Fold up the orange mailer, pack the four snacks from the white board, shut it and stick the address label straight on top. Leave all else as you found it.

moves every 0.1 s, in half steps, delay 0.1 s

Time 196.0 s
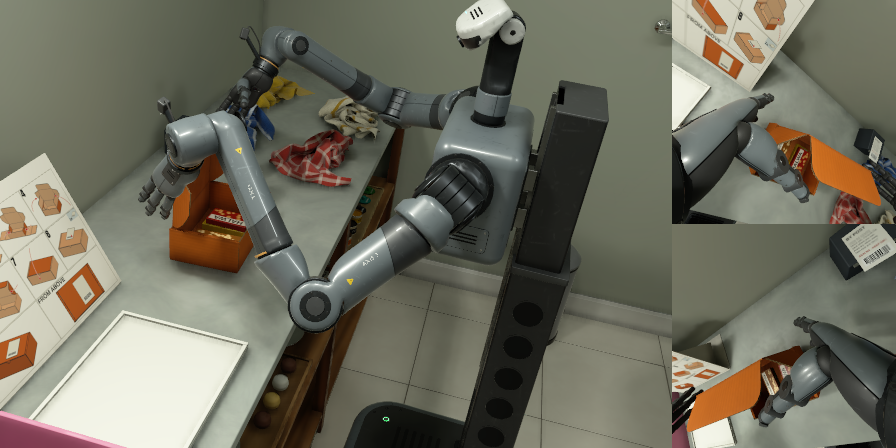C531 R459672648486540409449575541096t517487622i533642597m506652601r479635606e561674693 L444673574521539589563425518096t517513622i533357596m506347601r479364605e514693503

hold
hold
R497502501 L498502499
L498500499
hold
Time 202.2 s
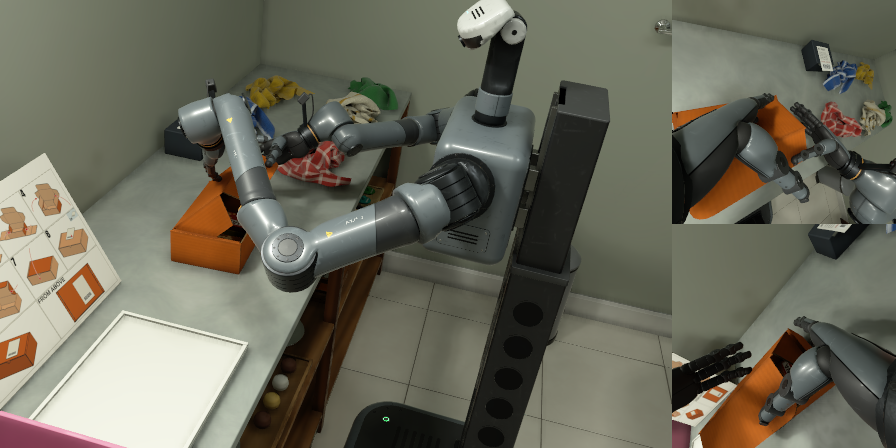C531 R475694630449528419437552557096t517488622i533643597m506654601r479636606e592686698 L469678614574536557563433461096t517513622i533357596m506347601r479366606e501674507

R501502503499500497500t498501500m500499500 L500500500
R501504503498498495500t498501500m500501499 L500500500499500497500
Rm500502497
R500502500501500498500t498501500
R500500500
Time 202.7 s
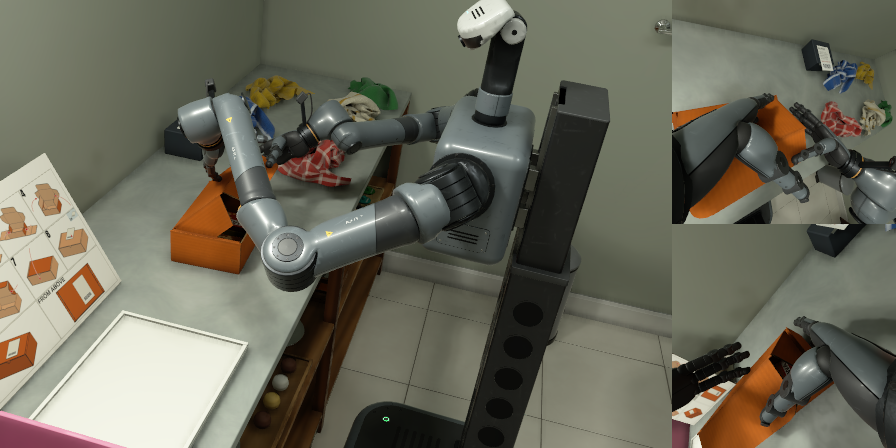C531 R475695631450528418438554556096t515488622i533643597m506653602r479636606e592685699 L469678614574536557563432461096t517513622i533357596m506347601r479366606e501674507

Rm500503496
hold
Rt498501501
R502500501
hold
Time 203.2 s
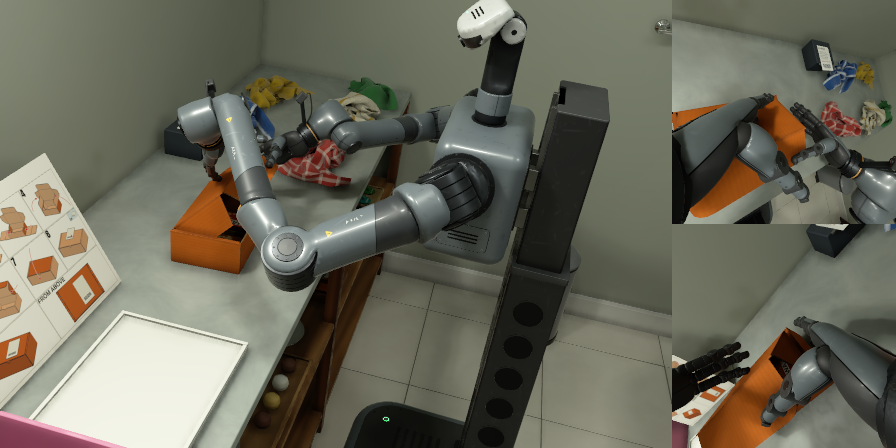C531 R475695631450529418438554557096t514488622i533643597m506654601r479636606e592685699 L469678614574536557563432461096t517513622i533357596m506347601r479366606e501674507

Rt498501500
hold
Rt498501500
hold
R493514501500498512500
R484532500503498527500 L503500499500498500500
R477538501505498532500 L504502497
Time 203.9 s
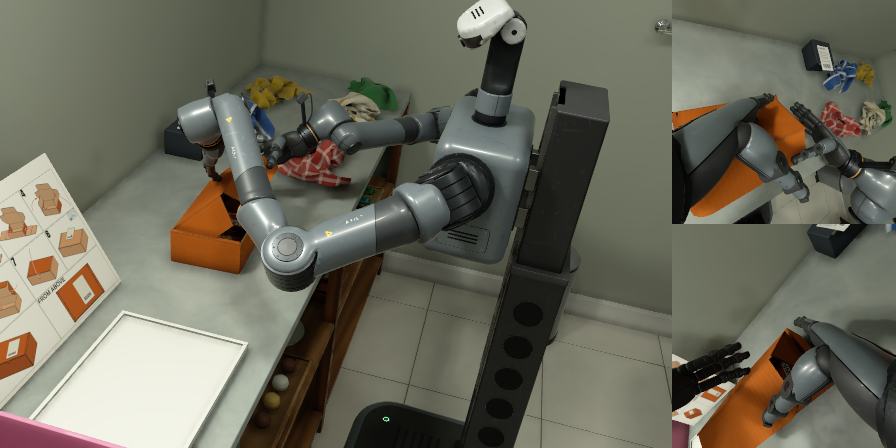C531 R474695631450527418436552557096t512488622i533643597m506654601r479636606e593686698 L469678614574536557563432461096t517513622i533357596m506347601r479366606e501674507

R474532502505500532500
R476526503505500532500 L504504497
R477522504504500530500 L508508498
R488528500504502523500 L516514495
R504538497503502515500 L523520495
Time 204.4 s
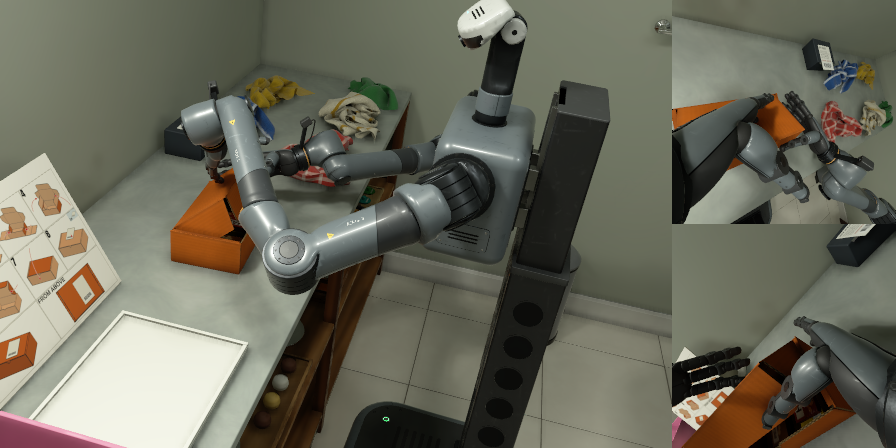C531 R468702632445515418424529557096t512486621i533643597m506654600r479636606e597701688 L471678614573536557563433462096t517513622i533357596m506347601r479366606e502675506

R512546495501502510500m500501498 L529526493
R512548495 L529530493
R508534498 L521524495
R504514497m500503496
hold
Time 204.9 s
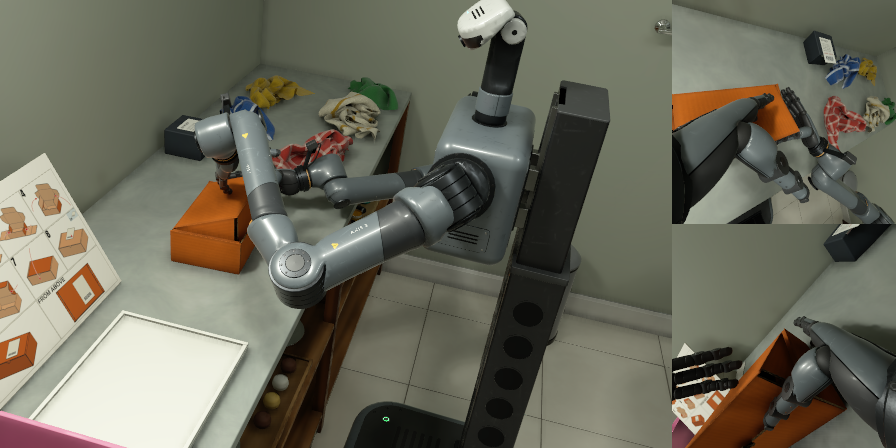C531 R470713632443512419422522559096t510486621i533643597m506652602r479636606e603709679 L477684612573537557564434461096t517513622i533357596m506347601r479364604e505679502

hold
R530492507498498492500m500502497
R563482519498498483500e547444560 L504508500
R568468538496500470500e540398593 L514520499
R560456553494500458500e520352609 L525532496500498496500
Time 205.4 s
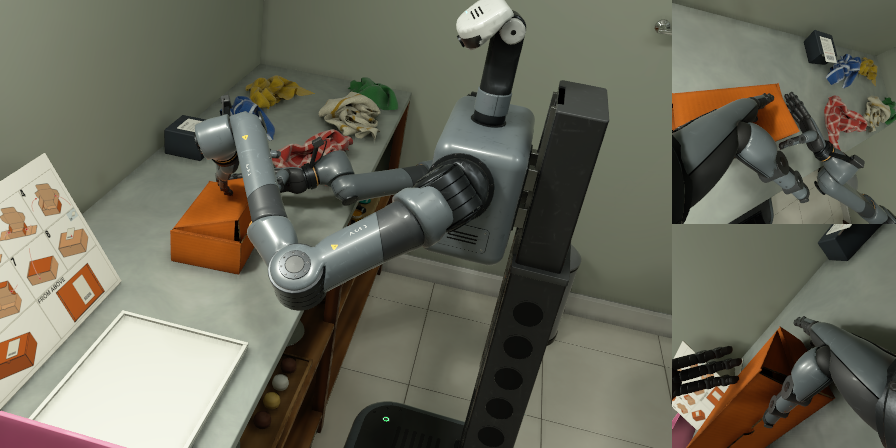C531 R477711633444515418423528558096t511488622i533643597m506653601r479636606e608704684 L477685612573537557564434461096t517513622i533357596m506347601r479365605e505679501

R550450559494498453500e505316603 L523536496
R543454555496500454500e500300578 L517534498
R528468536499500470500 L514530496
R511486513500500488500 L513528498
L507518499
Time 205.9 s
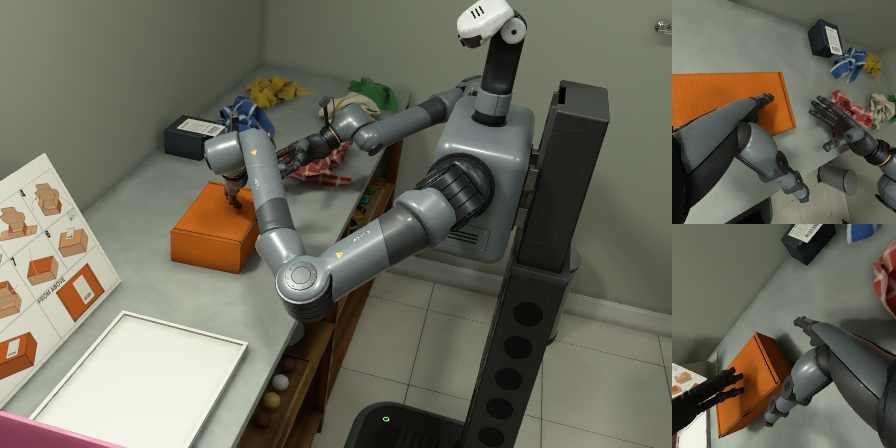C531 R490702646452530417439556556096t511489622i533643597m506653602r479636606e611662706 L482693611573536558564433462096t517513622i533357596m506347601r479366606e509683498

R499500502
L504514500
hold
hold
R488470521514496503500t505506502i497470523m500466521r503466515 L503466499497502494500t500494502i497529523m500541523r503530514
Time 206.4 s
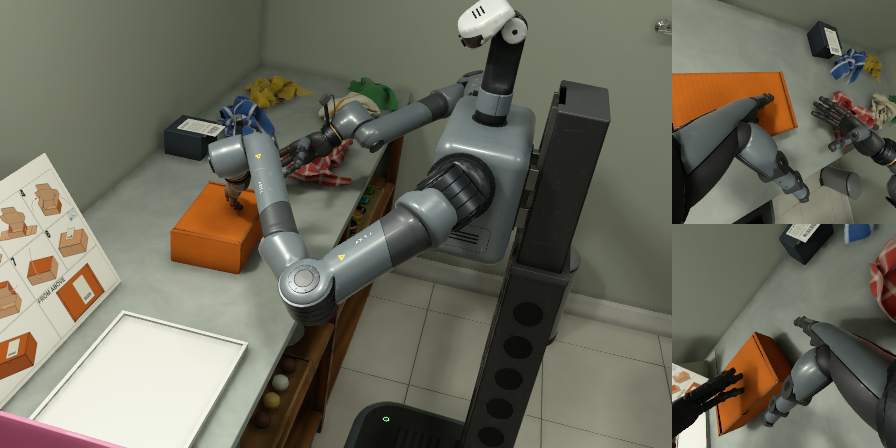C531 R490701646452530417439556556096t511489622i533643597m506653602r479636606e611661706 L482694611572538558566435462096t517513622i533357596m506347601r479368607e510683497

R478446545533494507500t505512502i494446528m500444523r504461515 L497426494496508498500t500488502i494553528m500556523r504536514
R468458567549492511500t504512502i495450522m500448517r503467510 L477430480500526521500t500488501i495549522m500549515r503531510
R462486582561490513500t502509500i497470507m500473502r501484502 L462472465500544541500t500489500i497530507r502516502
R455500589568490517500i499485501m500491500r501488500 L454500459500554550500i499515501m500510500r501512500
R454504591568490517500i499488500m500491500r501488500 L454512459498556554500i499513500m500511501r501511500
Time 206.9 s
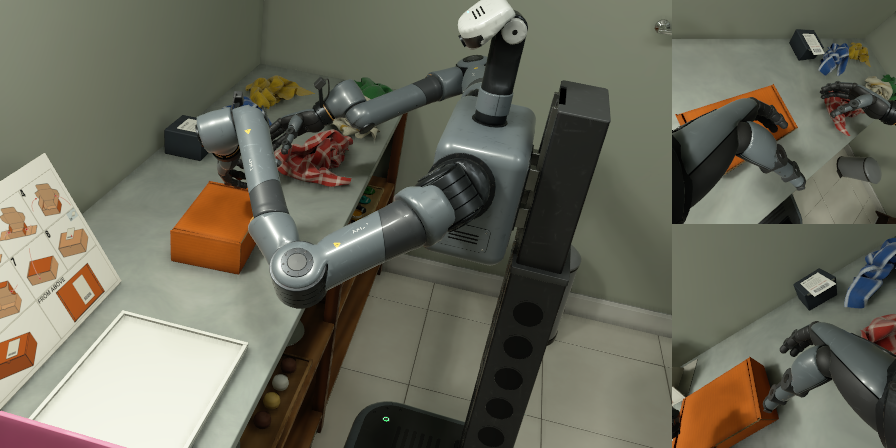C531 R482695663454557432431525568072t516503626i527587625m506596625r483594621e608652707 L477683605574554540567448447074t517498626i527411625m506404624r483406621e505676500

R457506590568490517500t500503499i499489500m500488500r501488500 L457518458498556554500t500497499i499512500m500513501r501512500
R459504587568488517500t500508500i499494500m500488500r501488500 L460518457500554555500t500492499i499512500m500512500r501512500
R460506585569488515500t500510500i500495500m500488500r501488500 L461518455500554555500t500490500i499512500m500512500r501512500
R457508586568490517500t500509500i500496500m500488500r500495500e479536497 L461518455500556555500t500490500i499512500m500512500r501512500
R456508588567490519500t500510500m500495500r500495500 L461520455500556555500t500489500i500505500m500512500r501512500
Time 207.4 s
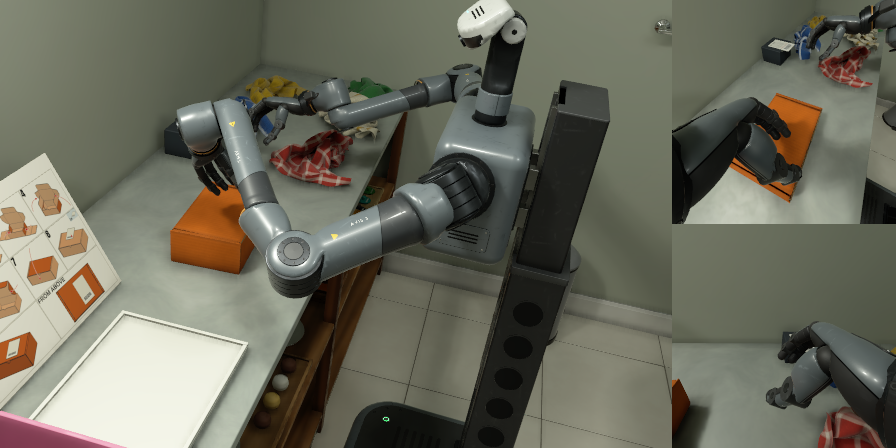C531 R470697688448581473424470558048t517512624i526574625m506579625r485575621e603658707 L465689592550587506549477416045t517488624i526431625m506422625r485425621e503672501

R457508586568490517500t500509500m500495500 L462522454500554555500t500490500i500504500m500512500r500505500
R460510585566490516500t500508499i500494499m500497499r500498500 L463520455498554554500t500489500i500502500m500506500r501506500
R461510579562490516500t500501500i500500499m500497500 L467520457497552551500t500489500m500505500
R477510549540494511500t500501500i500501500m500499500 L479512472499532531500t500491498i499506498m500503499
L492506489500512512500t500499500i500501500m500502500
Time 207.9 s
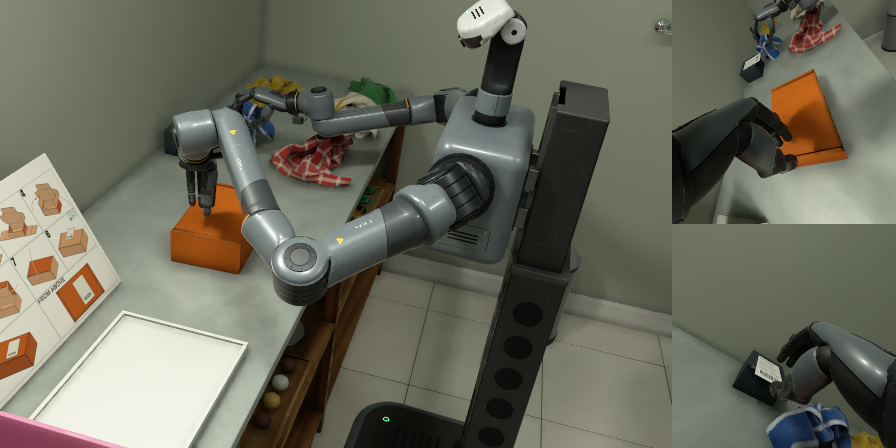C531 R459700712436575515428434521033t517521624i526570624m506572625r485572621e596673704 L454695580503600491511491401020t517472624i525437625m506436625r486436621e505672495

Lt500498500i500501500m500501500
Lt501487496i500506498m500504498
Lt500499500i500498500m500501500
Lt500502501i500497501m500499501
L502500501m500498501
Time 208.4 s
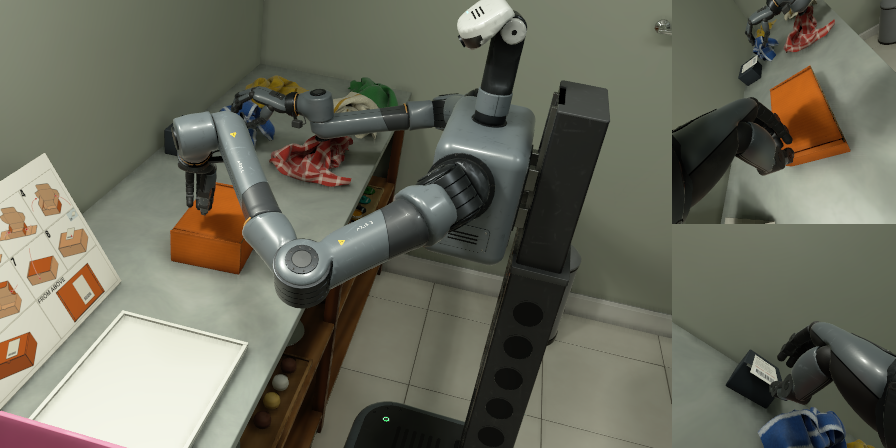C531 R458700713435574517428433519034t517522624i526572625m506572625r485572621e596677703 L453695579501600491509491401009t517465622i525440624m506439624r486437621e506672494

hold
L503498499
hold
hold
hold
R479518509500498500500
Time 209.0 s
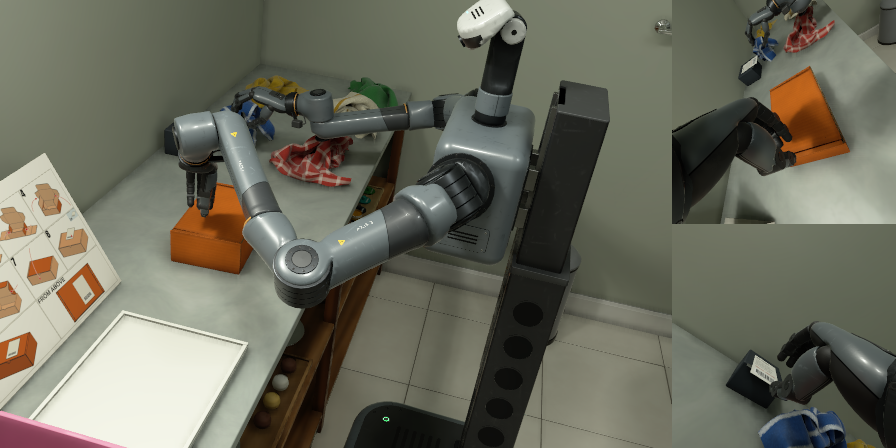C531 R458700713435574517428433519034t517522624i526572625m506572625r485572621e596677703 L454695579501600491509491401016t517470624i525437625m506437624r486437621e506672494

R461538517
R453548520500498500500 L499502502
R453546520500498500500
R457536515
R462524511
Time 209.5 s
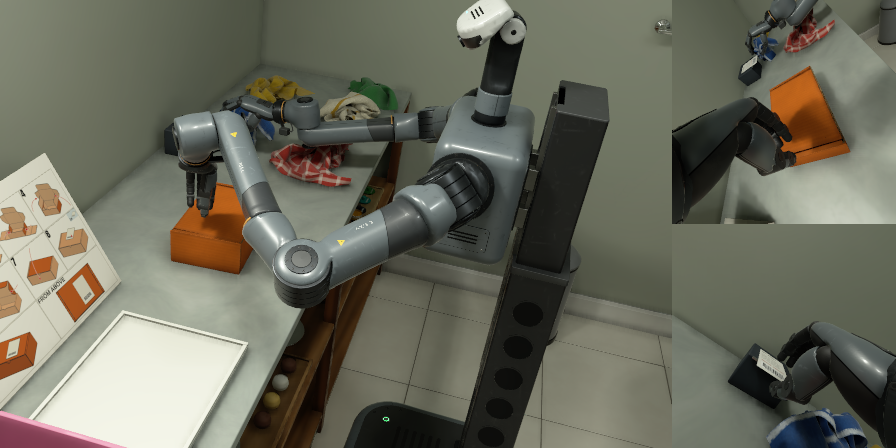C531 R449709717435574516428433518034t517522624i526572625m506572625r485572621e586686697 L454695579501600491509491401016t517470624i525437625m506437624r486437621e506672494

R466514508
R471510507
R482506504
hold
hold
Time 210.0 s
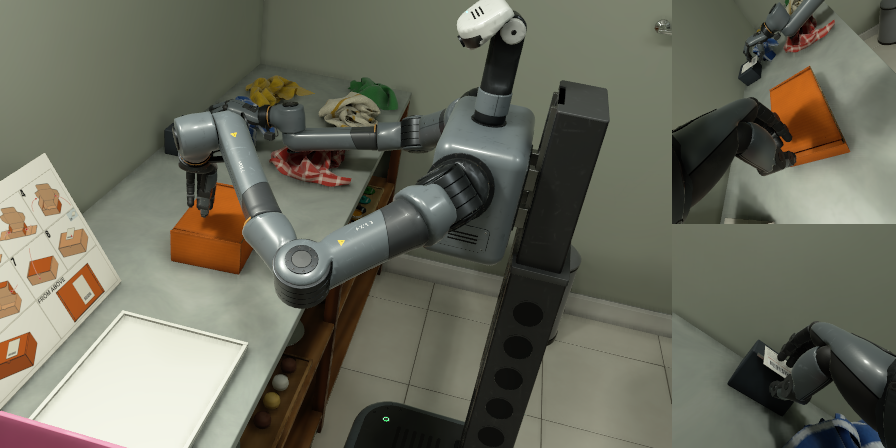C531 R440714719435574516428433518034t517522624i526572625m506572625r485572621e576690692 L454695579501600491509491401016t517470624i525437625m506437624r486437621e506672494

hold
hold
hold
Rt500505500i500495500m500495500r500495500
hold
Rt500505500i500495500m500495500r500495500
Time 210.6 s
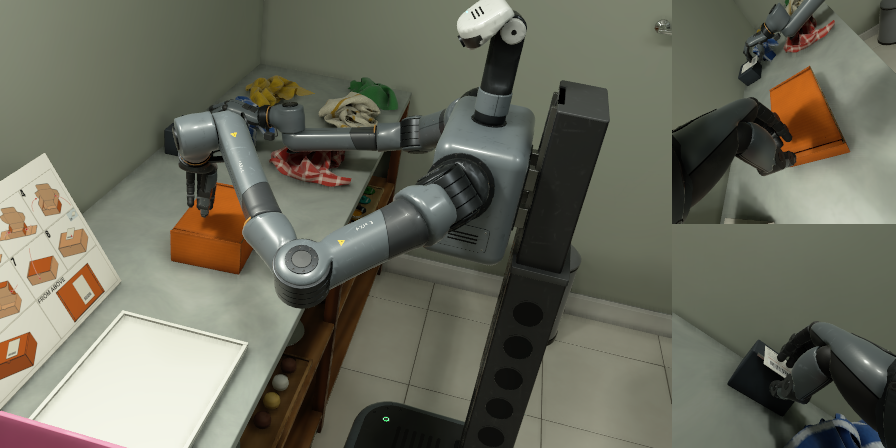C531 R440714719435574516428433518029t517524624i526569625m506570625r485570621e576690691 L454695579501600491509491401016t517470624i525437625m506437624r486437621e506672494

Rt500505500i500495500m500495500r500495500
Rt500504500i500495500m500495500r500495500
Rt500504500i500495500m500495500r500495500
Rt500505500i499495500m500495500r500495500
Rt500505500i499495500m500495500r500495500
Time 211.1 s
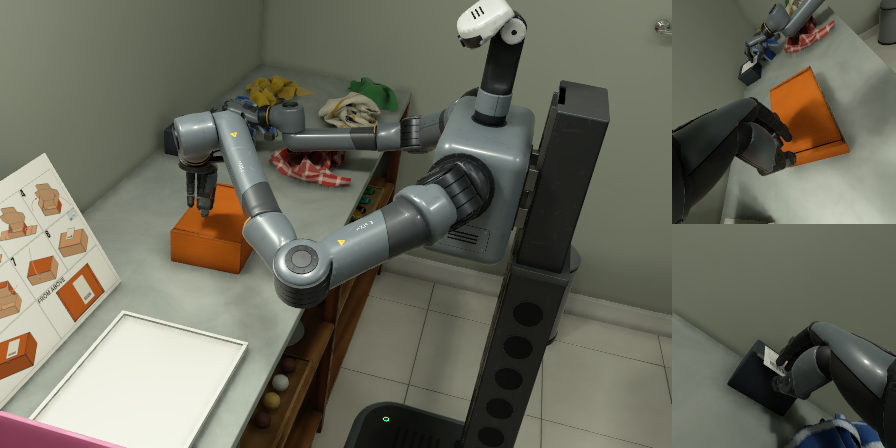C531 R440714719435574516428433518015t517531624i525562625m506562625r486562621e576690691 L454695579501600491509491401016t517470624i525437625m506437624r486437621e506672494

Rt500505500i499494500m500499500r500495500
Rt500500499i499494500r500495500
Rt500504499i500498499m500497499r500494500
Rt501509497i500496497m500496498
Ri500497498m500497499r500499499
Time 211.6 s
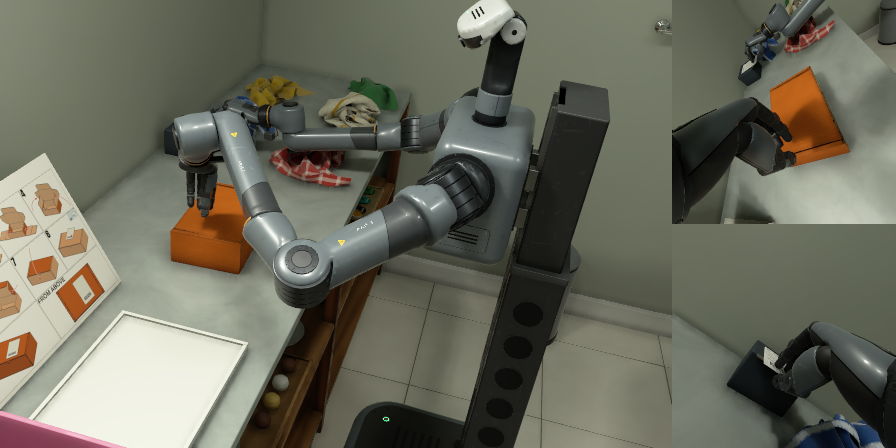C531 R440713719435574516428433518009t517533624i524558625m506560625r487555621e576690691 L454695579501600491509491401016t517470624i525437625m506437624r486437621e506672494

Rt501507498r500498499
Ri500497499m500497499r500497499
Rt500505499i500496499r500498499
Rt501506499i500495499
Rt501507498r500497499
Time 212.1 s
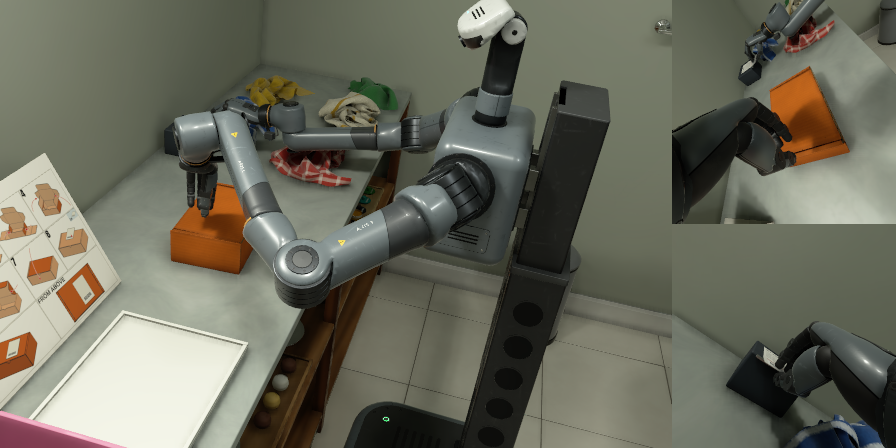C531 R441713719435574516428433518005t517536623i524557624m506559624r487555621e576690691 L454695579501600491509491401016t517470624i525437625m506437624r486437621e506672494

Rt501509497i500495498m500496498r500498499
Rt501509497i500494498
Rt501510497i499493497m500495498
hold
hold
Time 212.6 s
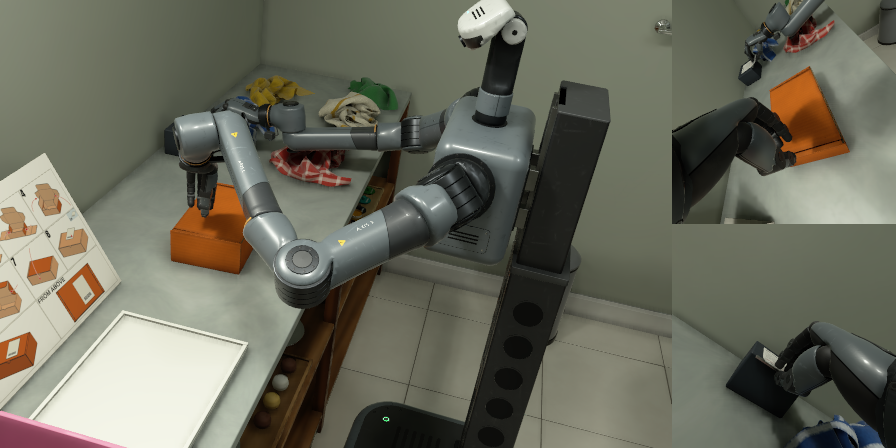C531 R441712719434574516428432518002t517538622i524556624m506558624r487555621e576690691 L454695579501600491509491401016t517470624i525437625m506437624r486437621e506672494

hold
Ri499492497
hold
hold
R499494502
R499480502
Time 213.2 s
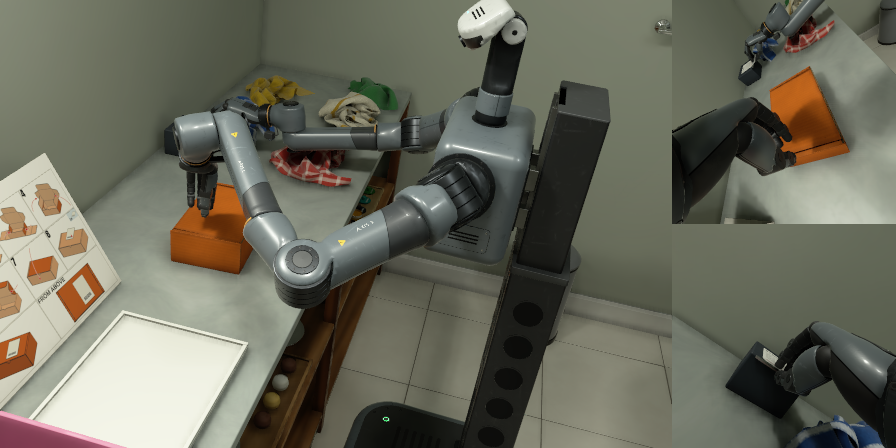C531 R441712719434574516428432518001t517539622i524556624m506558624r487555621e576690691 L454695579501600491509491401016t517470624i525437625m506437624r486437621e506672494

R499468502
R502458501
R503450499
R505442498e510442531
R519426495e526424540
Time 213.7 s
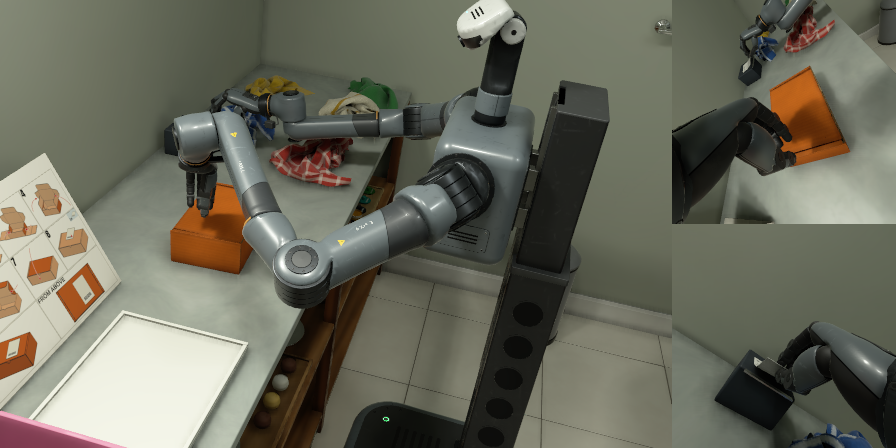C531 R440704719435574516428433518000t517541622i524553623m506556623r487553620e577682697 L454695579501600491509491401016t517470624i525437625m506437624r486437621e506672494

R535416483e541414541
R537432450501498503500e544434529
R531456419e531464515
R521480400501498503500e519486506
R516494392501498503500
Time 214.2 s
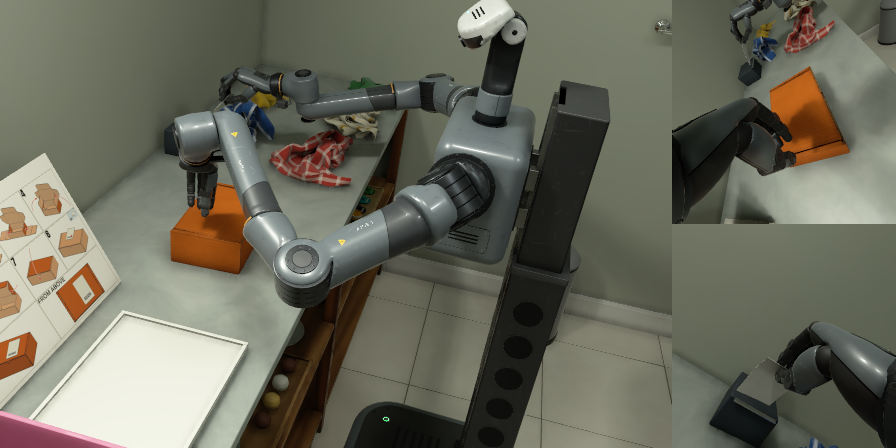C531 R448686709434573516429432517000t517541622i524553623m506556623r487553620e586665705 L454695579501600491509491401016t517470624i525437625m506437624r486437621e506672494

R515500394501498503500
R516496392501498503500
R516496392500498504500e485514494
R515496390502498505500
R516498392503498504500
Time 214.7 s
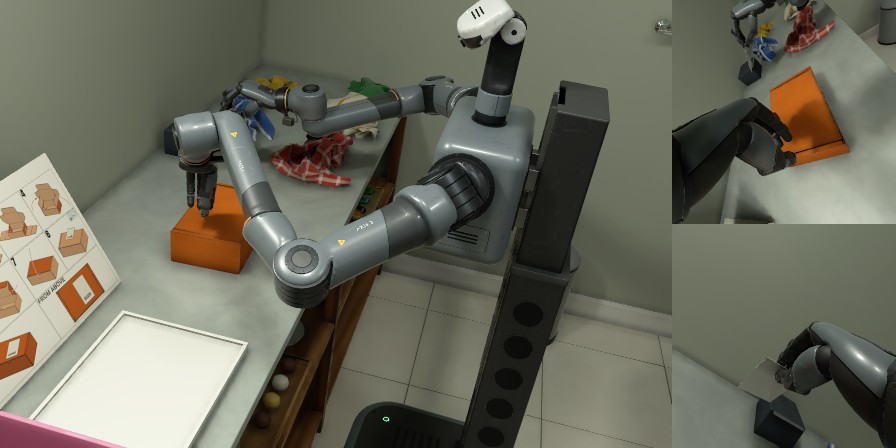C531 R453685680431571515431429516000t517541622i524553623m506556623r487553620e585667705 L454695579501600491509491401016t517470624i525437625m506437624r486437621e506672494

R516498392501496503500
R516496392501496503500e462528481
R516496392501498503500e455526478
R516496392500498504500e451534468
R516498392500498504500e448538462
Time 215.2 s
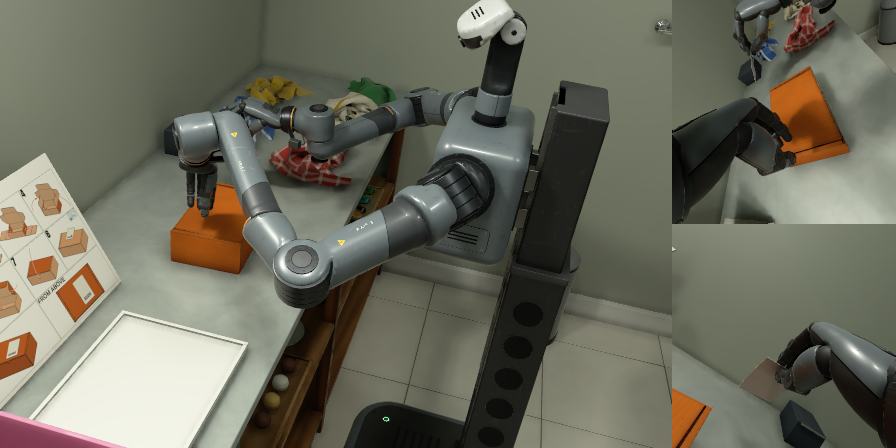C531 R457683650428568514433427514000t517541622i524553623m506556623r487553620e576675700 L454695579501600491509491401016t517470624i525437625m506437624r486437621e506672494

R517498391503498504500e445536458 L500500500
R516498392503498504500e443534450
R517496391500498504500e441532445
R515496399501498503500t500505498e445528442
R510498437e466516463
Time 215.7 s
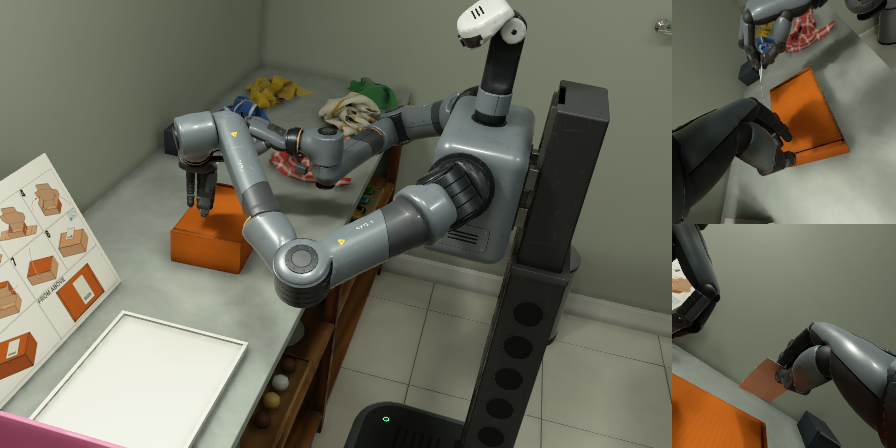C531 R462682621425565514436424512000t517541622i524553623m506556623r487553620e561685687 L454695579501600491509491401016t517470624i525437625m506437624r486437621e506672494

R503500479
hold
hold
hold
hold
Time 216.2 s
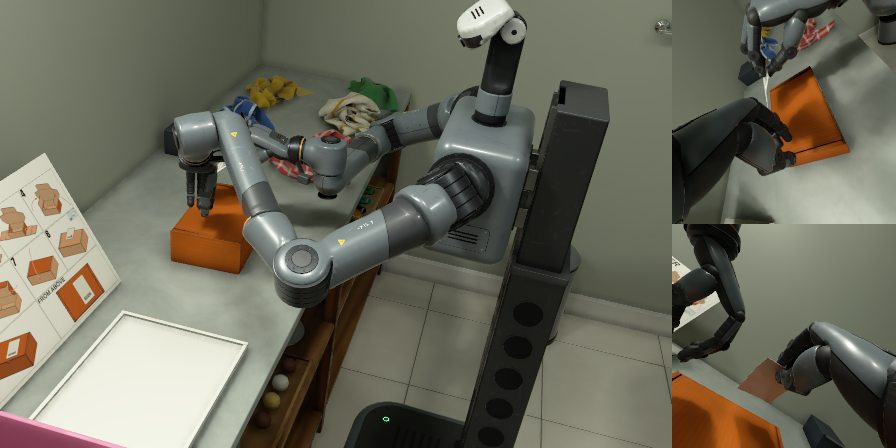C531 R463682613425565514437424512000t517541622i524553623m506556623r487553620e556687682 L454695579501600491509491401016t517470624i525437625m506437624r486437621e506672494

R500520496499502502500
R501540494499504502500
R504550493500504500500
R508548493500504500500
R520544493e511514497
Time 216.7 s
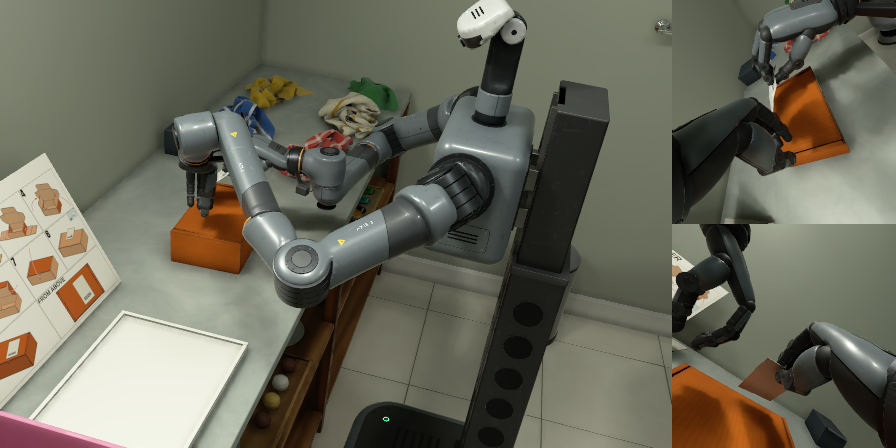C531 R463689612425564515437423513000t517541622i524553623m506556623r487553620e558690680 L454695579501600491509491401016t517470624i525437625m506437624r486437621e506672494

R529538493 L501500507
R530538496 L501504544499500497500
R527542497 L501508585
R522546498 L501512606498500495500
R517544498e512510500 L501514606
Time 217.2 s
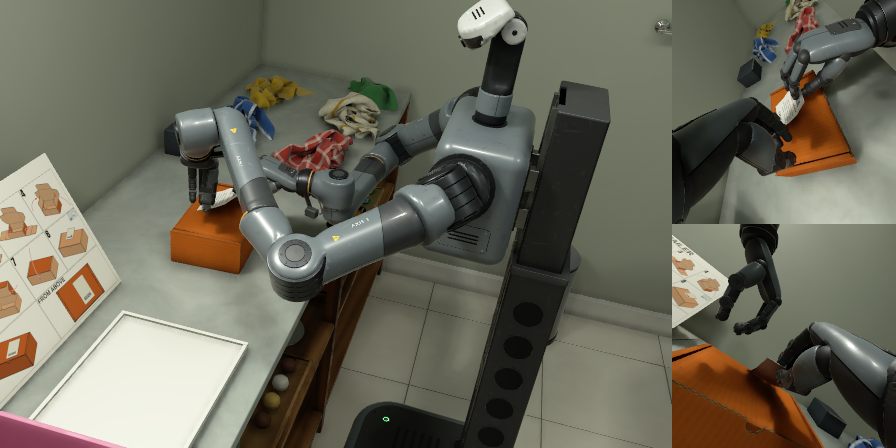C531 R470700610425564516437423514000t517541622i524553623m506556623r487553620e562695680 L454696588502600491508491401016t517470624i525437625m506437624r486437621e503672501

R511528497 L501520597499502497500
L503530582502500496500
L504546550501500498500
L506558517
L504552500
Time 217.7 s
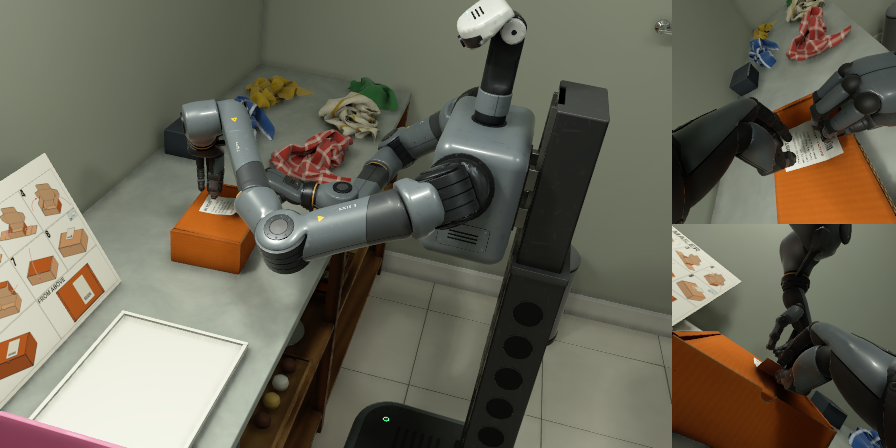C531 R472706610425564516437423514000t517541622i524553623m506556623r487553620e564696680 L454704611506599490507489401016t517470624i525437625m506437624r486437621e498674520

L501536498
L500518500
hold
L499514497
Li500497501m500497502
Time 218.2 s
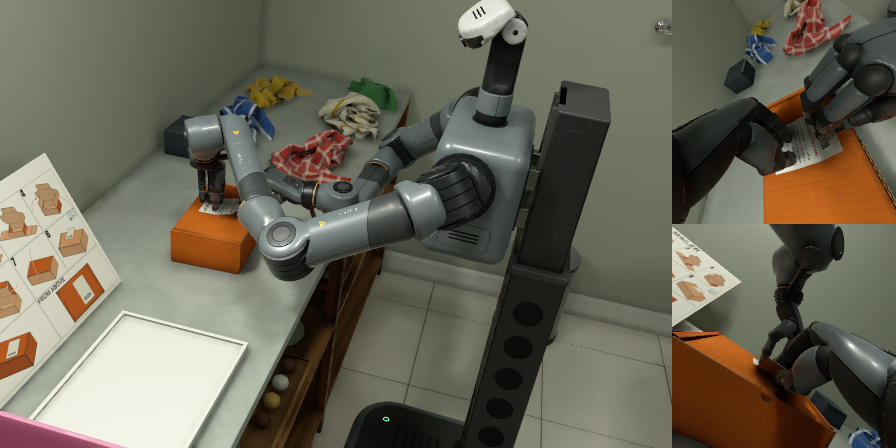C531 R472706610425564516438423514000t517541622i524553623m506555623r487553620e564696680 L455710612505599491507491401014t517470624i525439624m506439623r486437621e499677520

Rt500504499m500499500 Lm500496502
Rt500501500i500498500 Li500496501
Rt500499500i500501500m500501500r500501500 Lm500495502
Rt500499500i500502500m500502500r500502500 Li500495501
Rt500498500i500502500m500503500r500503500 Lm500495503
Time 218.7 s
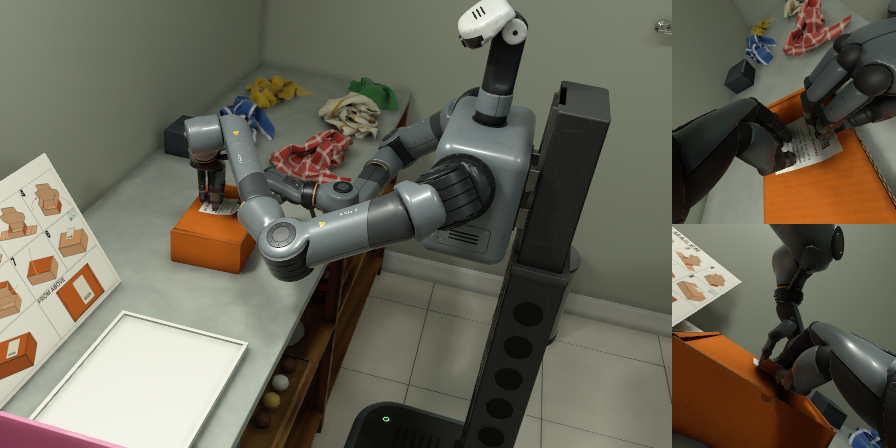C531 R473706610425564516438423514000t516540622i524554624m506555623r487553620e564696680 L455710612505599491507491401014t517470624i525439624m506439623r486437621e499677519

Rt500497500i500503500m500503500r500503500 Lm500495503
Rt500493500i501507500m500506500r499507500 Li500495501m500494503
Rt501487501i501510501m500509501r499510501
Rt501486501i501510501m500508501r499510501
Rt501487501m500505501 Li500495502m500493504
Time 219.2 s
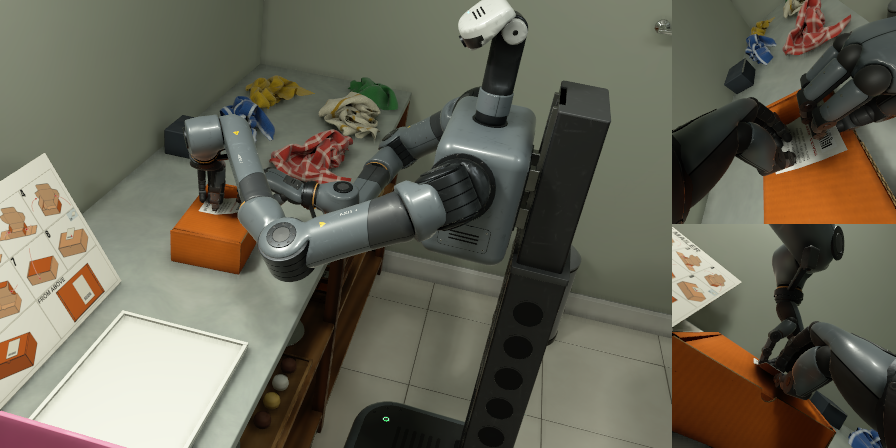C531 R473706610425564516437423514013t516532622i525561624m506562623r486561620e564696680 L455710612505599491507491401015t517470624i525438624m506439624r486437621e499677519

R500500500t501491500r500503500
Rm500501500
Rr500501500 Lm500492503
Rt500494501i500501500 Li501494501
Rt500495501
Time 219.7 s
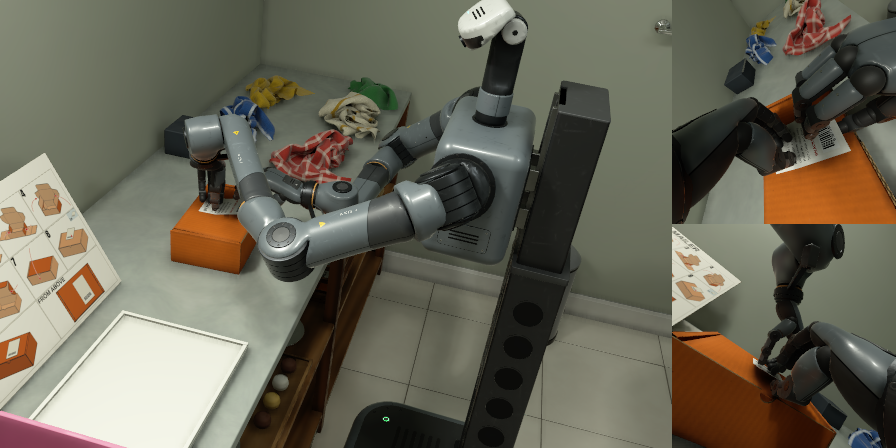C531 R472706610425564516438423514027t518524623i525567624m506568624r486568621e564696680 L455710612505599491507491401015t517470624i525438625m506439624r486437621e499677519

hold
R504502497t499496501 Lm500492504
R518500496t499497501 Lm500491504
R535494499501500498500
R538480523501494489500t499499501
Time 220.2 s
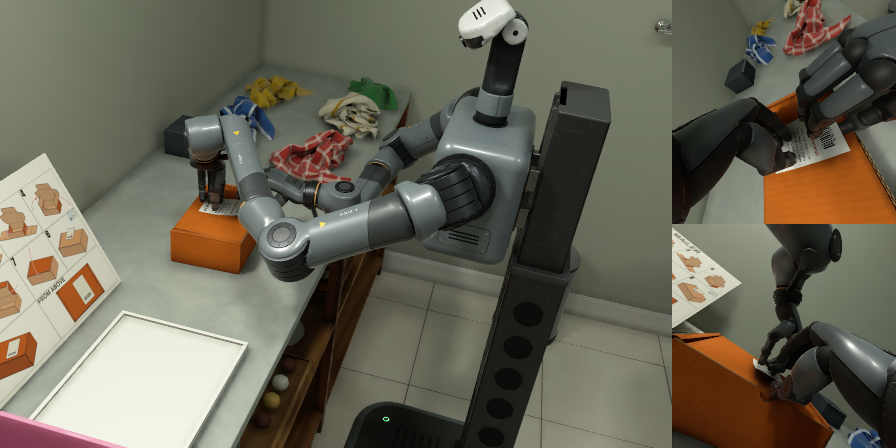C531 R474706609425564516438423514029t517522623i525568624m506568624r486568621e564697680 L455710611505599491507491401016t517470624i525437625m506438624r486437621e499677519

R530468553500486479500t499500501e543452567
R514456586499480470500t500504500e558410594
R503448607497476464500e575374601 Li500497501
R499444614498474462500t501504499e585346590
R498444611499474461500 Lm500491504e499498497
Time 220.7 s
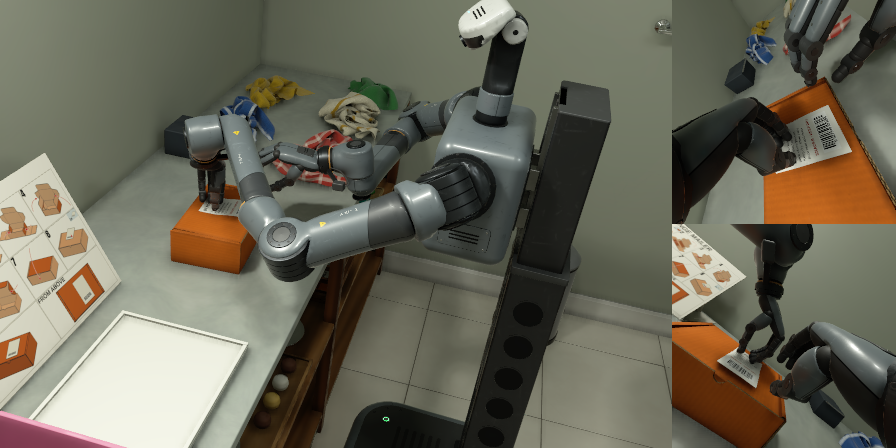C531 R481697625438578506422438504028t516524624i525568624m506568624r486568621e578679699 L455710611505599491507491401016t517470624i525436625m506438624r486437621e499677519

R497448601497476464500 Lm500490504
R497454592497478469500
R498464574497484476500e547400498 Li500497500
R497480542498492487500e522442494 Li500498500
R497496514498498495500e505484498
